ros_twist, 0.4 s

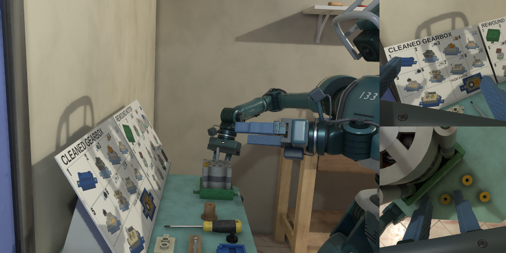R 437 -267 47, 21 27 -94, 80 -61 0, 31. L 476 220 297, 89 -45 -7, -44 -81 -38, 110. Base. Camera 670 921 453, -10 -98 -20, -99 9 4

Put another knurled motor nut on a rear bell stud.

right_twist: {linear: {x: 0.002, y: -0.001, z: -0.052}, angular: {x: 0.00, y: 0.00, z: 0.00}}
right_gripper: {position: 0.031}
left_twist: {linear: {x: 0.000, y: 0.000, z: 0.000}, angular: {x: 0.00, y: 0.00, z: 0.00}}
left_gripper: {position: 0.110}
cmd_vel: {linear: {x: 0.000, y: 0.000}, angular: {z: 0.000}}
